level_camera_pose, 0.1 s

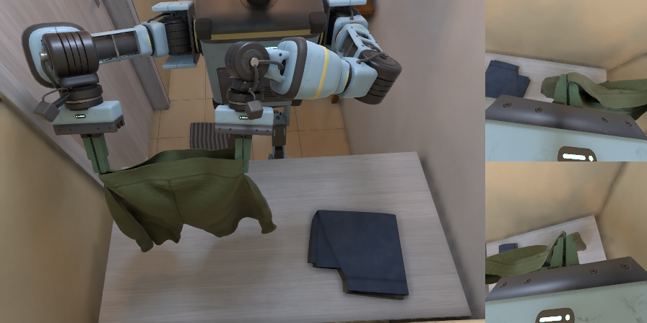R -294 550 283, 3 79 -61, -100 3 -2, 3. L -20 595 300, -6 73 -68, -100 -3 6, 2. Base. Camera 1153, -3 89 46, 100 3 0
R426638321503579439400503498003 L495649325494573432400497506002 B500500500

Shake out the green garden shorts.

R423639322502579438400501497004 L495645325497576435400498501000
